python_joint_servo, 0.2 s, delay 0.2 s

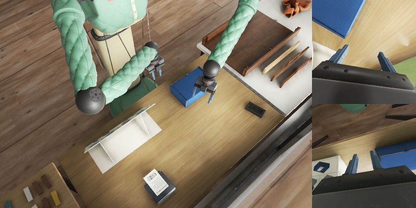R joints 78 21 -122 132 48 -77 120, 405 18 146, 14 1 -99, -3 100 0, 36. L joints 83 44 -116 110 72 -45 7, 690 132 151, 11 -29 -95, 91 42 -2, 88. Torso joints 902. Base. Camera 1163 -440 1333, -43 25 -87, 57 82 -5
right.servo_j([1.360, 0.373, -2.124, 2.308, 0.838, -1.337, 2.095])
right.gripper.move(0.036)
left.servo_j([1.457, 0.770, -2.024, 1.919, 1.262, -0.790, 0.117])
left.gripper.move(0.088)
torso.move(0.902)
base.move(0.000, 0.000, 0.000)

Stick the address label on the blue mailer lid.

left.servo_j([1.411, 0.732, -1.997, 1.927, 0.856, -0.726, 0.238])
left.gripper.move(0.081)
